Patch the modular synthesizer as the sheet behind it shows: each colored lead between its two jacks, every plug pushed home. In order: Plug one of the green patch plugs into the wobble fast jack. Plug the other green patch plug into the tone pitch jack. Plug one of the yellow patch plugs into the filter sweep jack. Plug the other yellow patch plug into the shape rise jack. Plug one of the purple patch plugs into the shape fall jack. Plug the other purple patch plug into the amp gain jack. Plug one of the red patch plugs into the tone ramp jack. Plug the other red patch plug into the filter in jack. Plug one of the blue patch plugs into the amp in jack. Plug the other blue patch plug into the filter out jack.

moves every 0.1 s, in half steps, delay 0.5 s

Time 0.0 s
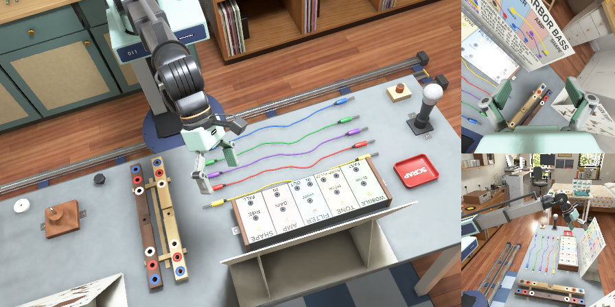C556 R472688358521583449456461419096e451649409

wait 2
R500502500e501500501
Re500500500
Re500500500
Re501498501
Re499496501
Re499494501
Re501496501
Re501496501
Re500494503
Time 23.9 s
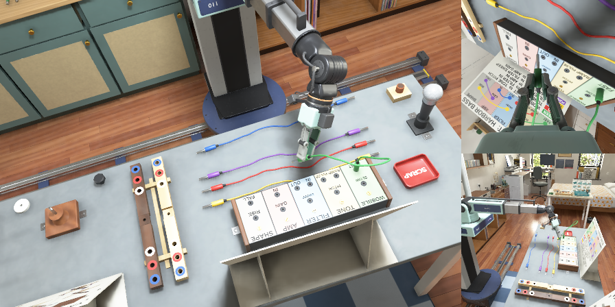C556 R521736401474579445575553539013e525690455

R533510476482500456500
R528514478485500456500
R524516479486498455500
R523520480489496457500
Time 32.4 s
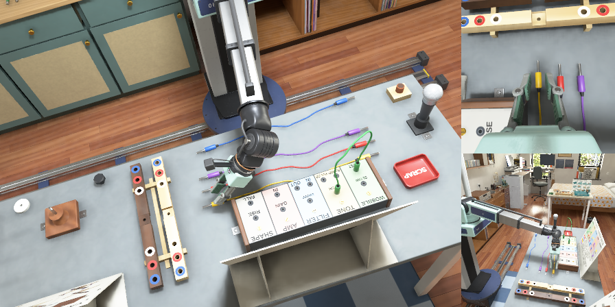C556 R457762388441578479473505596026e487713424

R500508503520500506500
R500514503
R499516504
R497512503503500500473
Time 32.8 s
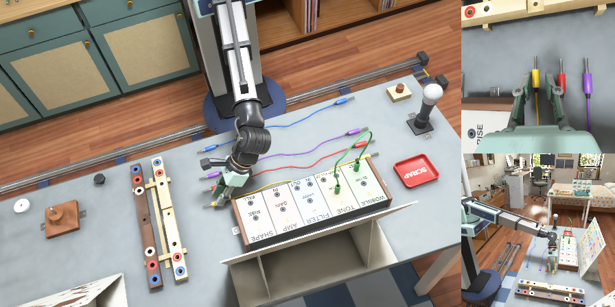C556 R457768390447581474472512595026e484717429

hold
hold
hold
hold
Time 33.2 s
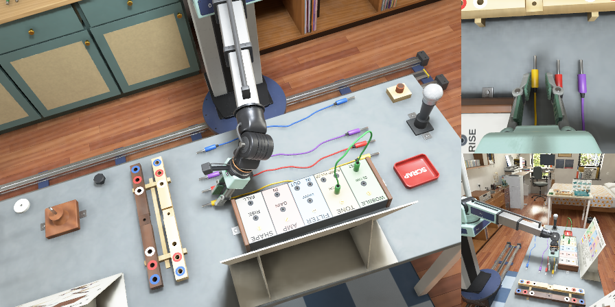C556 R457768390445582483472501596027e485717424

hold
hold
hold
R507468501489508494500
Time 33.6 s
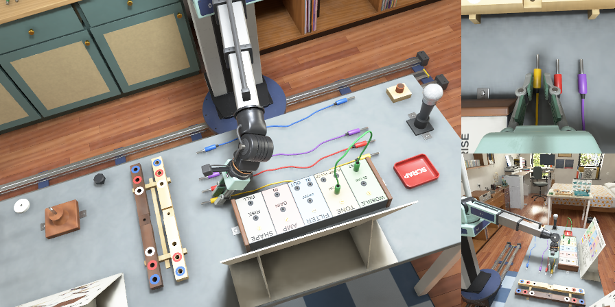C556 R456770391445582484472500596014e485718424

R513438502477514489500
R523426503469520483500
R525434503466524480500
R533446502466524477500
R538450499468526476500
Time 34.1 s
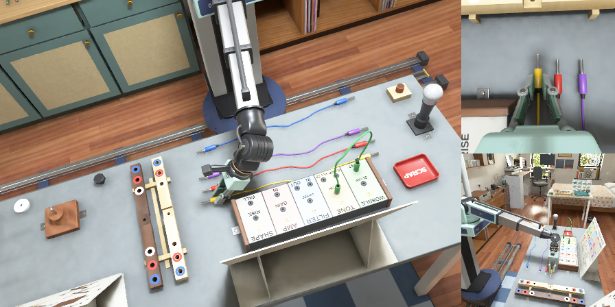C556 R456770391445582484472500596013e485718424

R544454499469526474500
R550456496471526473500
R555456496471526473500
R559458498471526473500
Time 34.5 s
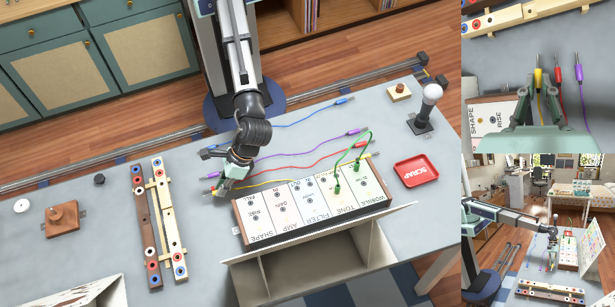C556 R460758391451584476485519597013e485708429

R562462495472526471500
R565466495472526471500
R567470493473526470500
R569472493473526470500
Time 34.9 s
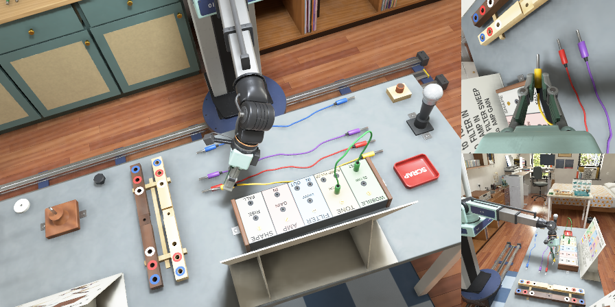C556 R468750391460585467505538592013e487700434

R568474492473524470500
R569478491475524469500
R568482492475522469500
R565486492475522466500
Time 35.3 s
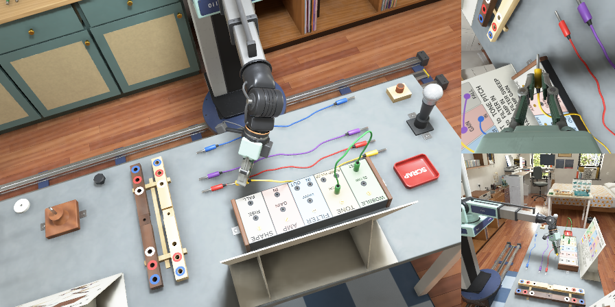C556 R479743390468585458527551582013e492694438

R564490493475520466500
R559492492475520463500
R557496492476518462500
R555498491476518462500
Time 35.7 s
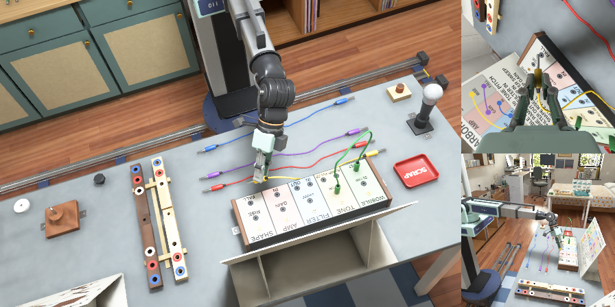C556 R491739388476583449548556568013e498691441

R550502490479516462500
R547504490481514460500
R541506490482512459500
R538508490482512456500
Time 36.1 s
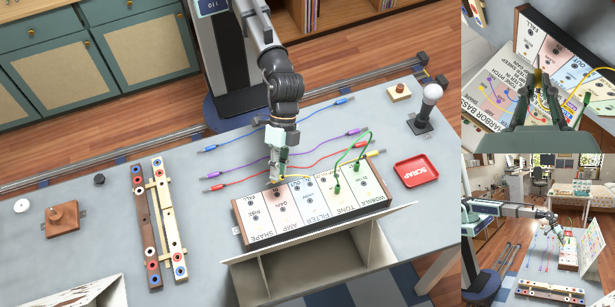C556 R502737387486578439568552552013e503691445

R534512492485510456500
R531512492486508455500
R527516490489508455500
R524520490492506455500
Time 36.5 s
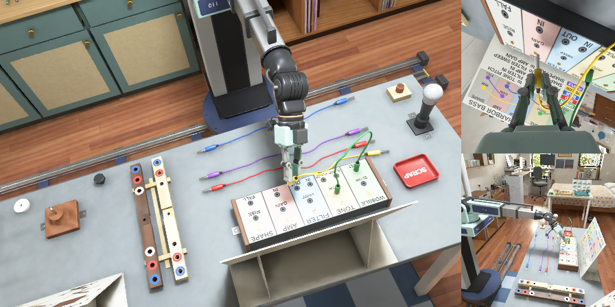C556 R511737385498572430583540538013e505694449

R518522490493504465500
R511522492496502476500
R506516494
R503508497
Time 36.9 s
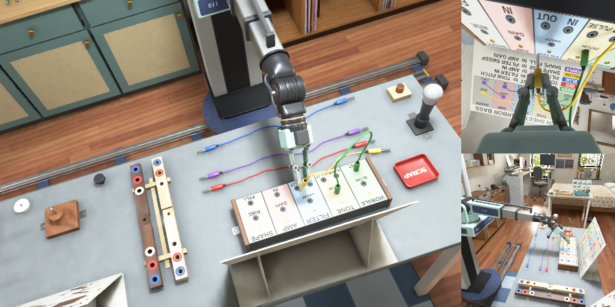C556 R517739384511564424593519530013e504699451

hold
hold
hold
hold
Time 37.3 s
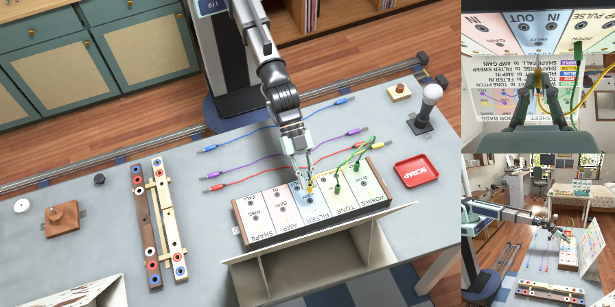C556 R520743382521558421596501527013e501706451

R500514500
R501526501
R501532501
R501532501
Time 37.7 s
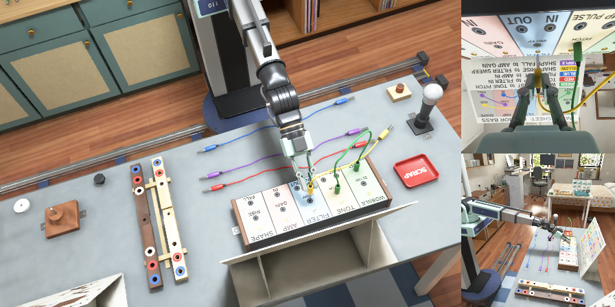C556 R520743382522557421596500527013e501707451

R500538500
R500548500
R500554500
R500554500
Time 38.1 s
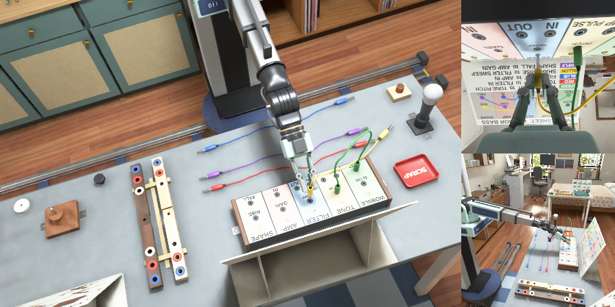C556 R520746382522558421596500527013e501709451

R500548500
R500532500
R500514500
R500506500
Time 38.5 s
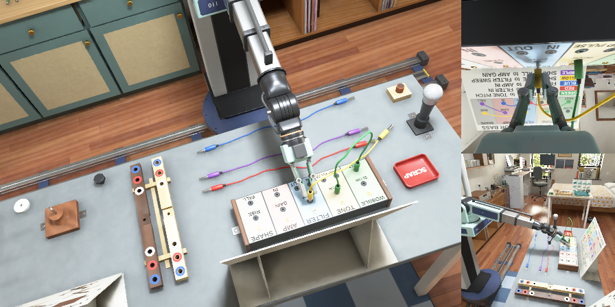C556 R520752382522557421596501527013e501714451

R500502500
hold
hold
R500500500500500500500
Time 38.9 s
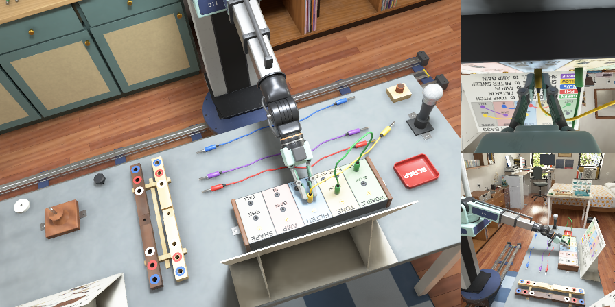C556 R520756382522555419596500527013e501719451

hold
hold
hold
R500500500500500500510
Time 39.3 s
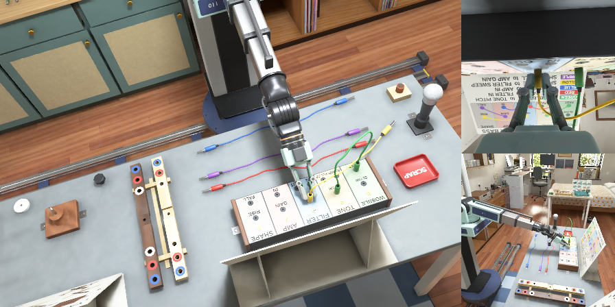C556 R520755382522556421596500527013e501718451

R500500500500500500509
hold
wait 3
R498486530513500490500
R497472559521498479500
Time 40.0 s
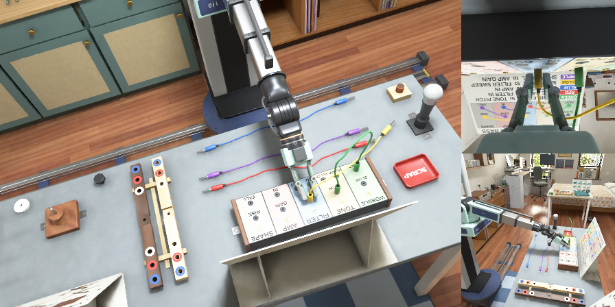C556 R520755382522556420596500527023e501718451

R499466571529498472500
R507470564531498469500
R514478551534498469500
R519480548537500469500
R525482548540500472500
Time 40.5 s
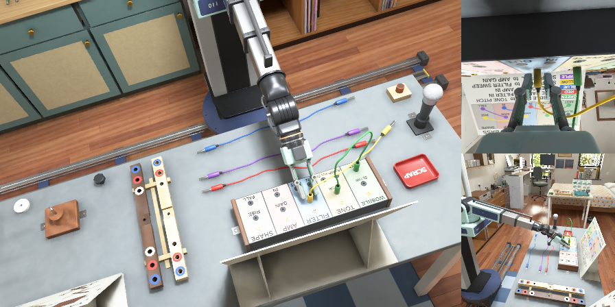C556 R520754384524559423596496527022e501717451

R529484550541502473504
R535486550543504478500
R541488550543504481500
R548490551543506483500
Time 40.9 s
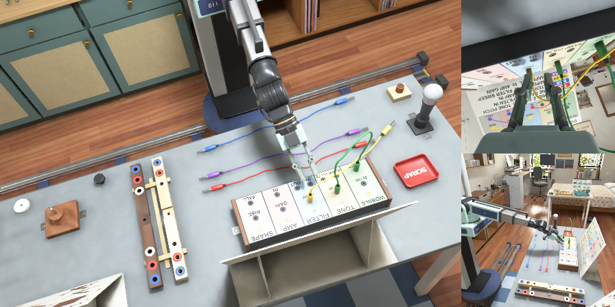C556 R521749395536567435593474525022e496708457

R552492550544508485500
R558494550545510486500
R562498549545510489500
R568502549545510492500
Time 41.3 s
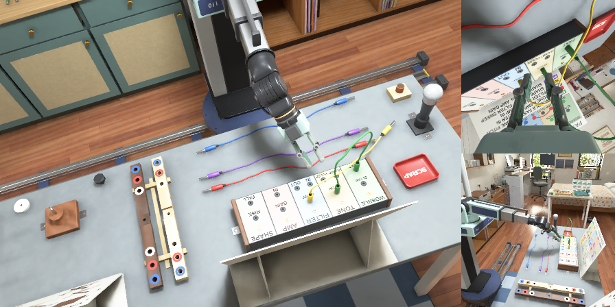C556 R527746404546575452588455514027e495702456

R572504550545512495500
R575506547545514495500
R577508547547514496500
R579512543545514498500
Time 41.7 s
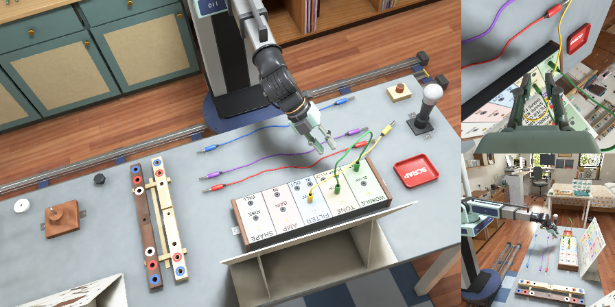C556 R536745413551581470584446496026e500697455

R579516540545514500500
R575520536545516503500
R572522533545516503500
R568524529545516506500
